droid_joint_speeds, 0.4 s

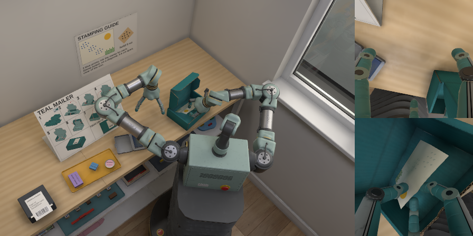R joints 105 12 -93 119 -125 78 38, 420 107 914, 30 40 -86, -52 -69 -50, 24, tips 0 -20 146, 18 10 147, -17 10 146. L joints 124 67 -100 119 -113 128 8, 370 343 974, 0 -1 -100, 100 0 0, 142, tips 0 82 147, 71 -41 147, -71 -41 147. Torso joints 226. Base. Camera -755 280 2360, 61 -5 -79, 6 -99 11

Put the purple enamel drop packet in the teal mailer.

[0.12, 0.11, 0.11, 0.13, 0.13, 0.07, -0.02, 0.83, 0.000, 0.000, 0.000, 0.000, 0.000, 0.000, 0.000, 0.000, 0.000, 0.00, 0.00, 0.00, 0.00, 0.00, 0.00, 0.00, 0.00, 0.000, 0.000, 0.000, 0.000, 0.000, 0.000, 0.000, 0.000, 0.000, 0.000, 0.000, 0.000, 0.000]
